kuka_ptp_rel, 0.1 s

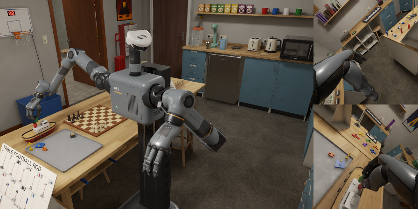R joints 14 119 -87 85 33 39 63, 314 -702 161, -1 -2 -100, 99 10 -1, 13, tips 16 33 123, 25 63 125, 6 62 124, -14 43 56. L joints -3 61 43 132 74 -103 20, 418 440 404, 0 0 -100, -100 0 0, 96, tips 17 13 122, 29 -106 123, 6 -107 125, -18 -107 121. Torso joints 715. Base. Camera 938 838 914, -72 -56 -42, -62 79 0

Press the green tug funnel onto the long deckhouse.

R: PTP_REL {A1 0.03, A2 -0.66, A3 -0.40, A4 -0.09, A5 1.14, A6 -0.09, A7 -0.65}
R: GRIP(0.6)
